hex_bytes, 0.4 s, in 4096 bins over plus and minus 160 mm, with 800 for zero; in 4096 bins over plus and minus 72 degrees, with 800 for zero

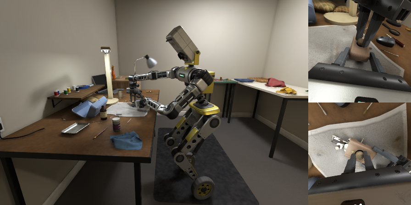R -195 369 1336, -1 100 -2, 98 1 -21, 24. L -171 392 1305, -59 34 74, 78 0 62, 60. Base. Camera 424, 0 28 96, 100 0 0

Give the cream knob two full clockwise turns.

800800800800800800A3780080080080080080045F800800800
